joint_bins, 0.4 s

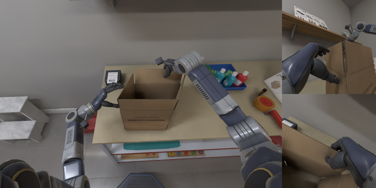R joints 33 51 -62 87 29 -71 41, 611 -123 315, 7 17 -98, 100 -3 7, 0, tips 16 42 122, 21 55 125, 4 56 124, -13 56 122, -27 61 109. L joints 24 7 -6 72 109 -77 -74, 488 105 287, 26 -92 -30, -58 10 -81, 91, tips 14 6 125, 21 -99 125, 4 -100 125, -12 -100 122, -27 -99 105. Torso joints 821. Base. Head 1 53. Camera 110 1 823, 59 1 -80, 1 -100 0

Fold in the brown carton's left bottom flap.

124 128 129 127 120 123 140 0 129 131 126 127 127 127 128 127 127 128 128 128 128 128 128 115 84 117 170 145 189 98 243 129 128 128 128 128 128 128 128 128 128 128 128 128 128 128 128 128 128 128 128 128
